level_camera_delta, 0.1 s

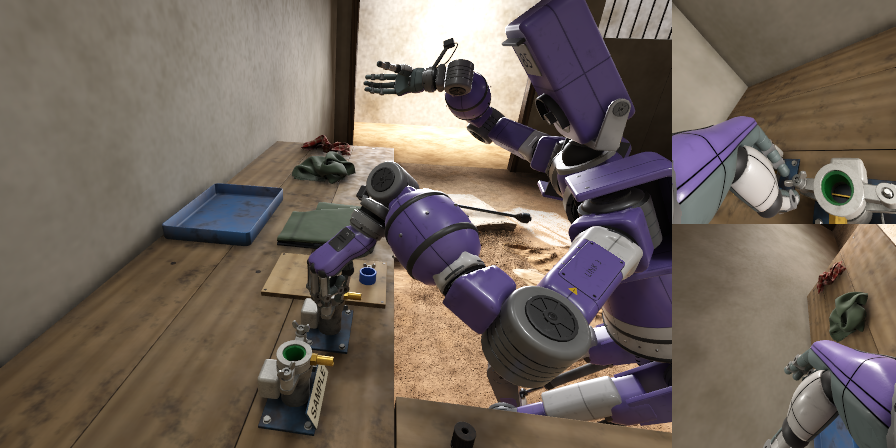R 107 67 1109, -98 -15 -12, -17 39 91, 96, tips 15 -12 123, 21 106 124, 4 106 125, -13 107 122. L -1 404 547, 0 100 0, 88 0 47, 10, tips 15 -29 124, 15 -63 126, 7 -44 74, -10 -40 66. Base. Camera 520, 1 43 90, 100 -3 0

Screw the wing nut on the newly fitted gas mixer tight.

L500502500500501500495t500497500i501505500m500500500r500499499
